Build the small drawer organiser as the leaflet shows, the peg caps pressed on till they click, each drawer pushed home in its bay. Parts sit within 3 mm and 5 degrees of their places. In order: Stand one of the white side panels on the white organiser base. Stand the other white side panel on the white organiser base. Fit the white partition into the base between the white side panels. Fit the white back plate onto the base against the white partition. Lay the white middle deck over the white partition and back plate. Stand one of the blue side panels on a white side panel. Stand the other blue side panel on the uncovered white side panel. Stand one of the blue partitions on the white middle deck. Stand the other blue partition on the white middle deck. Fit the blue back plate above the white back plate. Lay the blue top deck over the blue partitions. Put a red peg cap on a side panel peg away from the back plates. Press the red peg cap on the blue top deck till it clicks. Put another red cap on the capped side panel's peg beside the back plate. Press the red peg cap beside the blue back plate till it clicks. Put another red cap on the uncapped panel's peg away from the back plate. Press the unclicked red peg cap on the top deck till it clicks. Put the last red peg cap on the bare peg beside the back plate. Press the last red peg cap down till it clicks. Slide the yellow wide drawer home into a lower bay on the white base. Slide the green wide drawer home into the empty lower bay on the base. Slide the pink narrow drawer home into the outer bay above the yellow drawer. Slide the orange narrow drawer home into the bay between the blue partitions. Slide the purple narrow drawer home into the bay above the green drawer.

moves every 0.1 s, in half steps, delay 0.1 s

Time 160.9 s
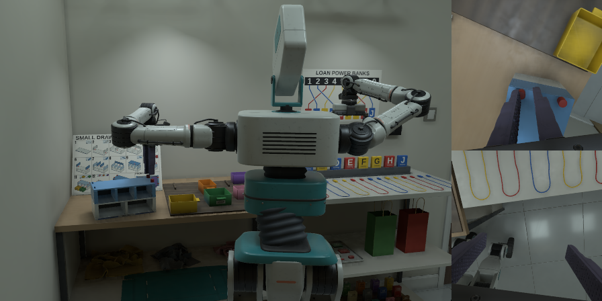C511 R632575668500600500600500494128e676526610 L420606651500600500571501429021e414551577

L500524498
L500530500
L498532498
L498532498
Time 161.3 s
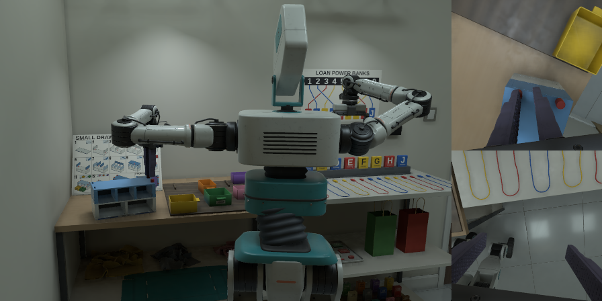C511 R632575667500600500600500494128e676526610 L420607651499600502571503429021e414551575

hold
hold
L498516498
L502500498495502497510
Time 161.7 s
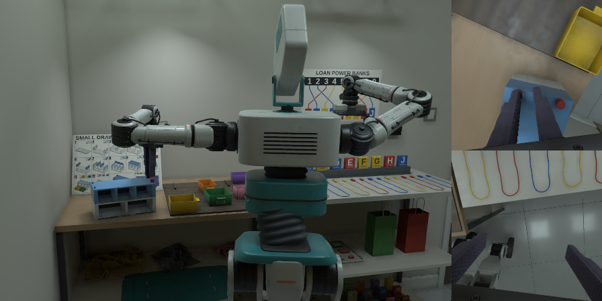C511 R632575667500600500600500494128e676526610 L420607651498600502571503429021e414551575

L518486504
L541476509498498498500
L570486515
L593506522498498500500
